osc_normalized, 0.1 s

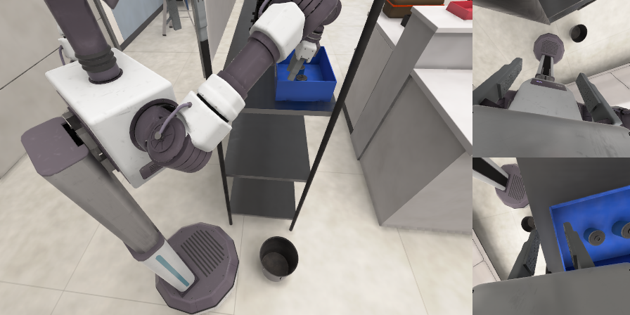R 606 -113 1289, -12 27 -96, 77 63 8, 44. L 308 35 1494, 0 0 -100, 0 -100 0, 104. Camera -52 -508 1718, 43 47 -77, 70 -71 -4

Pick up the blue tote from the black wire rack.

[0.005, 0.001, 0.000, 0.000, 0.000, 0.000, 0.16, 0.000, 0.000, 0.000, 0.000, 0.000, 0.000, -1.00]
